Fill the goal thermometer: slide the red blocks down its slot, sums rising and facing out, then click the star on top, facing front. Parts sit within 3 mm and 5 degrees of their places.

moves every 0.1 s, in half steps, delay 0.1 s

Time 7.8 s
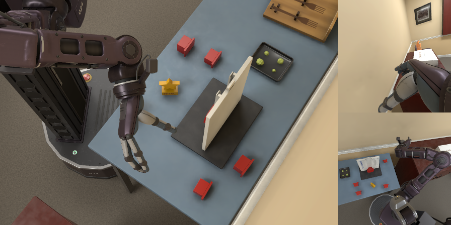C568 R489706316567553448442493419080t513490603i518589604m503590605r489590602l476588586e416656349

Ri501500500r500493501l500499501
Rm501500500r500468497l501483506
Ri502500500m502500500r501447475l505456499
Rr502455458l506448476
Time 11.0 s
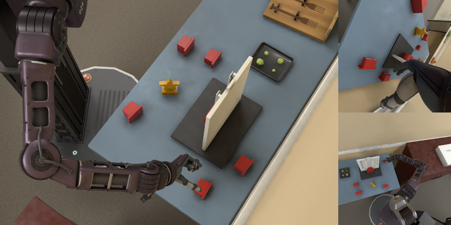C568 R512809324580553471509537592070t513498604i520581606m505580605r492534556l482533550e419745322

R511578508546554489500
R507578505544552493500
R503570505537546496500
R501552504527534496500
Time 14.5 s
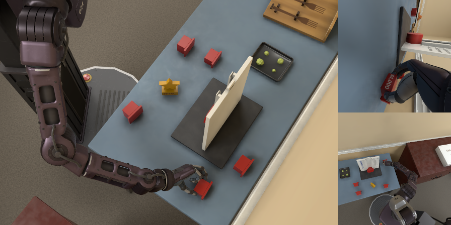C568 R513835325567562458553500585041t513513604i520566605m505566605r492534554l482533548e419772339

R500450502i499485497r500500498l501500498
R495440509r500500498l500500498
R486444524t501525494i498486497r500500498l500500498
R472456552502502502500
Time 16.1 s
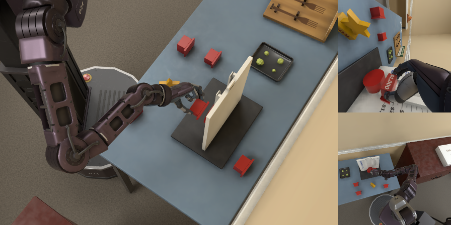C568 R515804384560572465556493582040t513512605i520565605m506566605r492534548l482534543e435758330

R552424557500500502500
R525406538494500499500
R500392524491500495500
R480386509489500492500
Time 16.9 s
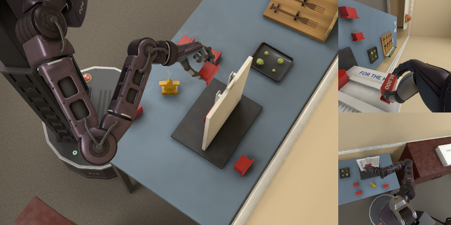C568 R517766392564565458557498582040t513512605i520565605m506566605r492534548l482534543e449750331

R514452478494502497500
R528478474
R536492473
R525498482
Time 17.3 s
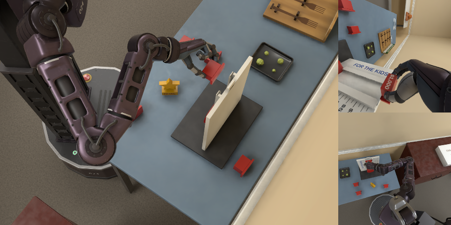C568 R520758386564562455557500582040t513512605i520565605m506566605r492534548l482534543e451743329

R511500496498500498500
hold
hold
hold
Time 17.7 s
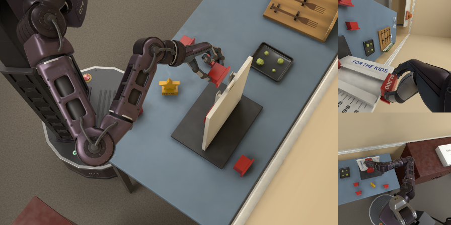C568 R523758385565561455557500582040t513512605i520565605m506566605r492534548l482534543e450743329

hold
hold
R497500504
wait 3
R509502493
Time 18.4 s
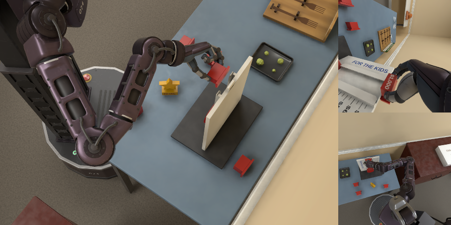C568 R522758385565561455557500582040t513512605i520565605m506566605r492534548l482534543e450743329

R516504486
R516506486498502498500
R509506493
R504512501
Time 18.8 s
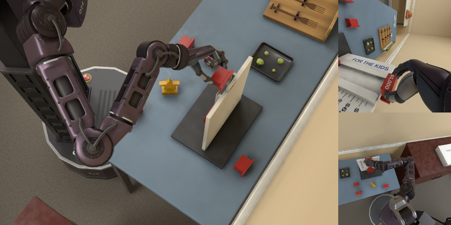C568 R525759382565560454558500581040t513512605i520565605m506566605r492534548l482534543e449743328

R500518502
R500524502
R500532502
R500546502
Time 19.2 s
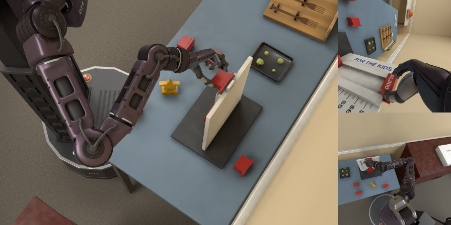C568 R526764382565560454558500581040t513512605i520565605m506566605r492534548l482534543e448745329

R500564502
R499576504
R497578504
R497582504
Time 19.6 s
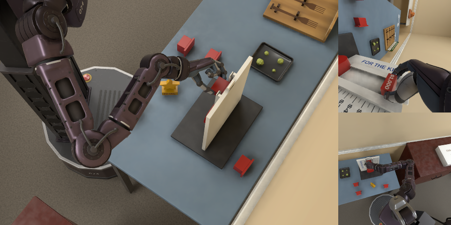C568 R526778382565560454558500581040t513512605i520565605m505566605r492534548l482534543e445751330

R498582502
R499582504
R499582504
R498582502
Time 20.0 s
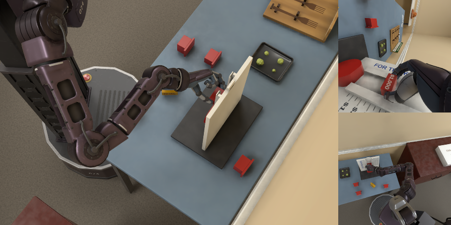C568 R526795382565560454558500581040t513512605i520565605m505566605r492534548l482534543e442759333

R498580502e489528517
R498576502e491528517
R499566504e491528519
R499550504t503525494i500487498m499488497r500501499l500501499
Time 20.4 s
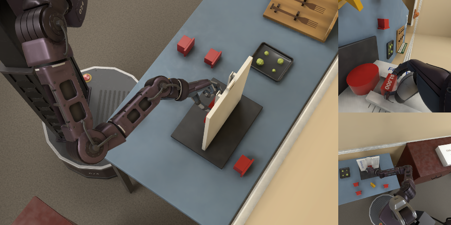C568 R526809382565560454558500581040t513512605i520565605m505566605r492534548l482534543e440764336

R498532502
R498514502
hold
hold
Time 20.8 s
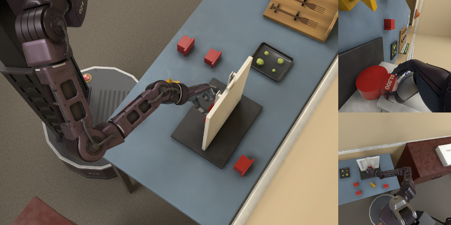C568 R526815382565560454558500581040t512512605i520565605m505566605r492535547l482535543e439767339

Rt502513498i499493499m500494499
R497500504t501500500i500500501m500499500
R495500503500500502500t500498500i500502500m500502500
R493500507t500496500i500504500m500504500
R479498515t501490500i500510499m500510500r500500501l500500501
R464498523t501486500i500514500m500514500r500499505l501497503
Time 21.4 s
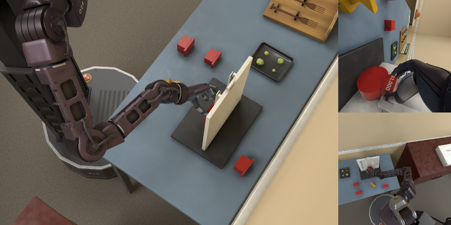C568 R525815383565561454558500581046t512509605i520568606m505568605r492535547l482535543e439767339

R455504515503496505500t500490500i500510500m500510500r500499504l500499504
R456512499505492509500t500496500l501498503
R453522477508486515500r500500502l500500504
R450528458511480520500m501500500
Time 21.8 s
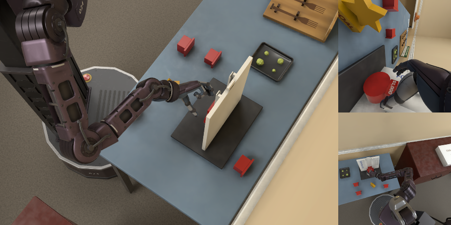C568 R516817385564564457555501584070t513497605i520580606m505580605r492534551l482533547e433765335

R453526438515480519500r500500502
R461518427516484517500r500500502l500500501
R470508419514488512500
R477504412513490510500r500500502l501500501
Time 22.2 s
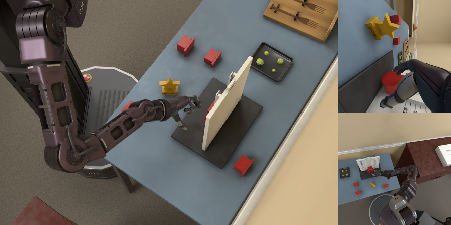C568 R507822372560575472544498590070t513498605i520581606m506580605r492534554l482533549e427752326

R483504402510494512500
R488504395506498513500
R500502391502504514500
R516498395500508514500
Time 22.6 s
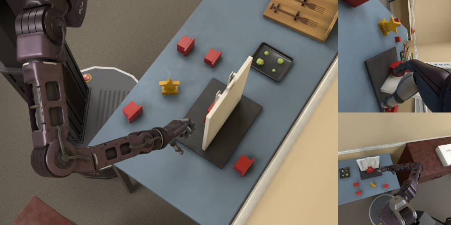C568 R504823352554581479541496591070t513498605i520581606m506580605r492534555l483533550e427741321

R538488411500512510500
R556482436503514505500
R578486465504514503500
R597492488504514503500
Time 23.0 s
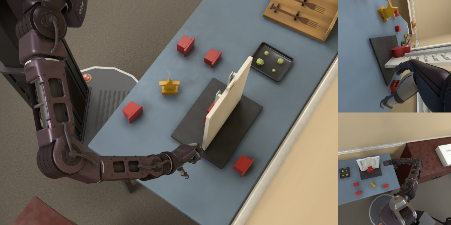C568 R510821337548584476548497588070t513498605i520581606m506580605r492534555l483533550e433737321

R610504509501514504500
R612514521499516504500
R607520530497514504500
R596522533497514504500
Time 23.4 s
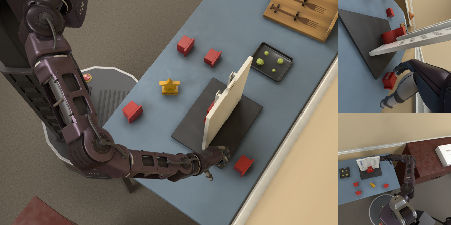C568 R533822337543586473557497582070t513498605i520581606m506580605r492534555l483533550e456740331

R573518527497510504500
R547514521497506504500
R522506514
hold
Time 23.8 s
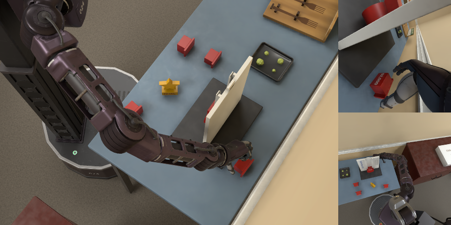C568 R546826341539587470562500579070t513498605i520581606m506580605r492534555l483533550e466743339

hold
hold
hold
hold
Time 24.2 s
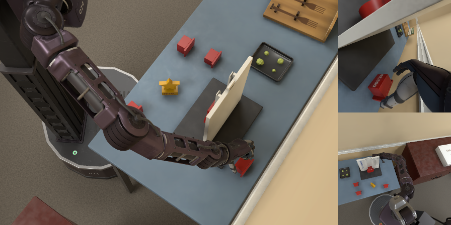C568 R547826342539587469562500578070t513498605i520581606m506580605r492534555l483533550e467743340

R496498499
hold
hold
hold
R502518502500502500500t500504500i500496500m500495500
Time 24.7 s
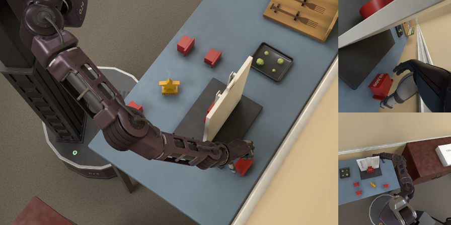C568 R547826341539587469562500578070t513498605i520581606m506580605r492534555l483533550e467743340

R504536503
R502544502i500496500m500495500
R500536502498500498500t500503500i500496500m500495500
R500522502t500503500i500496500m500495500
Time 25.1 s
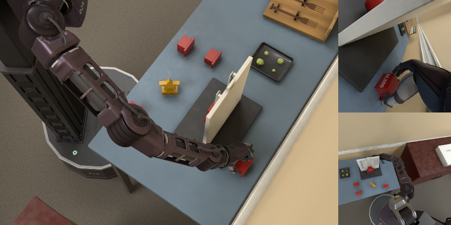C568 R547834341539587469563500578060t513502605i520576606m506574605r492534555l483533550e468751345

Rt500503500i500496500m500495500
Rt500503500i500496500m500495500
Rt500503500i500496500m500495500
Rt500503500i500496500m500495500
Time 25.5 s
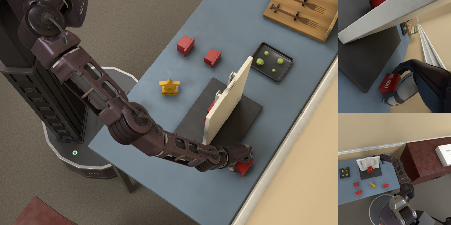C568 R548835341539587469563500578052t513505605i520571606m506569605r492534555l483533550e468753347

R498498502t500503500i500495500m500495500
Rt500503500i500495500m500495500
Rt500504500i500495500m500495500
Rt500499500i500494500m500500499
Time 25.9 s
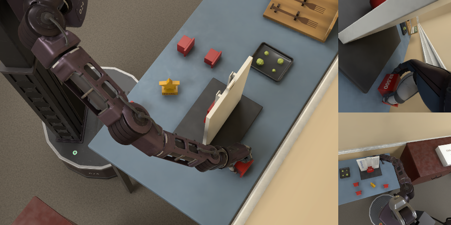C568 R547835341539587469563500578044t513507605i520565606m506564606r492534555l483533550e468753346

Ri500494500
Rt500504499i500498499m500497499
Rt501516499i499495499m500492499r500500498l500500498
Rt502525496i499491498m499488497
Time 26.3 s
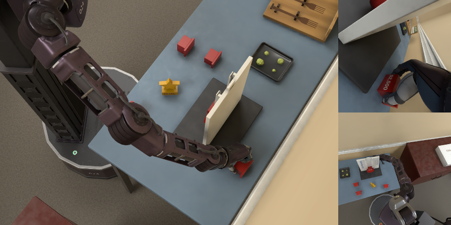C568 R547835341539587469563500578042t513507604i520562605m506562605r492534555l483533550e468753346

R500494502t501526496i498489498m499488497r500500497l500500498
R500478502t501526495i499487497m499486496l500500498
R496460501500502500500i499486497r500500498
R484458498500506500500r500500498l501500498
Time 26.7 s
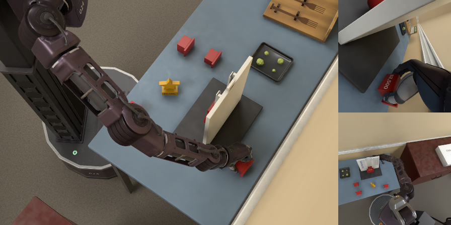C568 R548831341539587468563500577040t513509605i520562605m505562605r492534552l482533547e468749343

R466470495500514500500r500500498
R445482492502522500500
R427488487502530500500i498488497r499500498l500500498
R416494483502536500500
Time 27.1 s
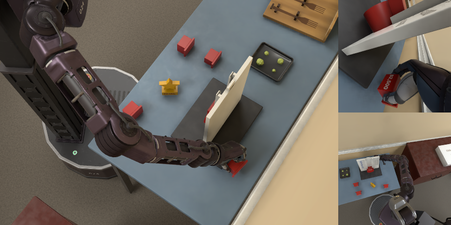C568 R538827339534587464574499568040t513509605i520562605m505561605r492534550l483533545e459742333

R412496480500538500500
R410496480500538500500r500501499l500501499
R412496482500536502500e440488471
R421500488500530502500e453490479
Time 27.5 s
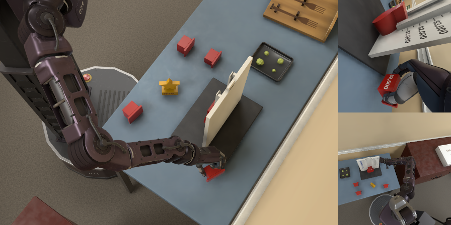C568 R522826335525587457587499549040t513509605i519562605m505561605r492534548l482534544e448741327

R438506495498522500500e466496487
R464518500498512500500r500501499l500501499
R484528502
R498524502
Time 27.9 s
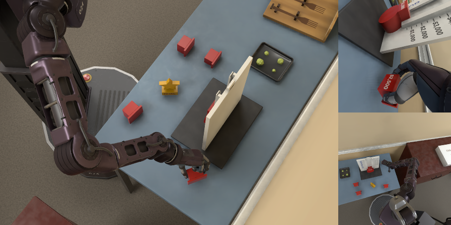C568 R511829333518587454593500537040t513509605i519562605m505561605r492535547l482535543e441741324

hold
hold
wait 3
R502498502t500526495r500501499
hold
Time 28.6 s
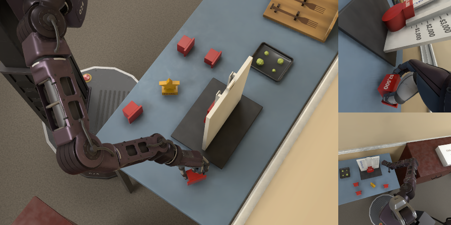C568 R511831333518587454593500537040t513509605i519562605m505561605r492536547l482535543e441742325

hold
hold
R503506505498500500500
R505516505496498499500
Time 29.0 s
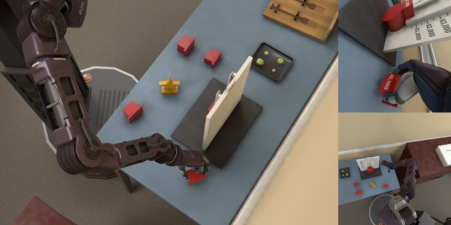C568 R511831333518586453593500537040t512509605i519562605m505561605r492536547l482535543e442743325

R503518505494498499500
R502514500496498499500
R500510502
R500508502
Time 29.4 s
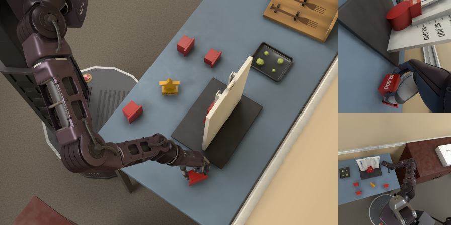C568 R512835334519585452592501538040t512509605i519562605m505561605r492536547l482535543e443745327

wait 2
Rt500520497i500491498m500490496
Rt500507500i500497500m500496499
Rt500499500i500501500m500501500
Rt500497500i500503500m500503500
Rt500496500i500505500m500505500
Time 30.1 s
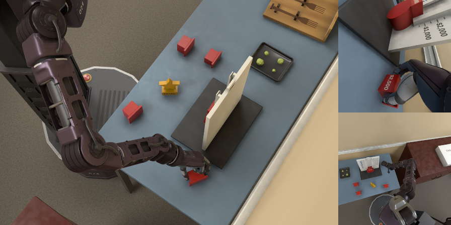C568 R512835334519585452592500538044t512506604i520563605m505563605r492536547l482535543e443746327

Rt501487500i500518500m500519500r500499503l500499503
Rt501492500i500515500m500516500
Rt501498500m500510500r500498506l500498505
Rr500499503l500500503
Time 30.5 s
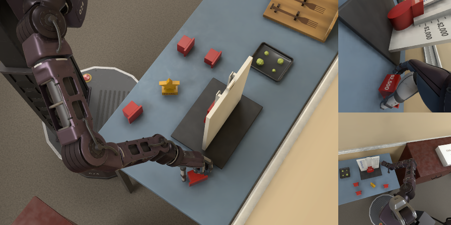C568 R512835334519585452592501538069t513497605i520579605m505579605r492535550l482534546e443746327

hold
R500496502r500500502l500500501
Rl500500501
R500494502
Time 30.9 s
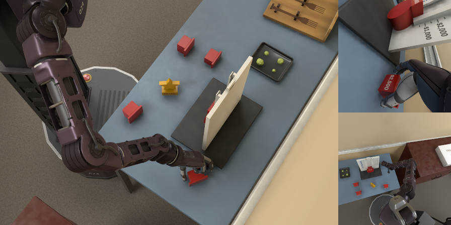C568 R512835334519585452592501538067t513499605i520579605m505579605r492534553l481534548e443746327

R499480504r500500502l501499502
R497462504
R491450503
R488450502
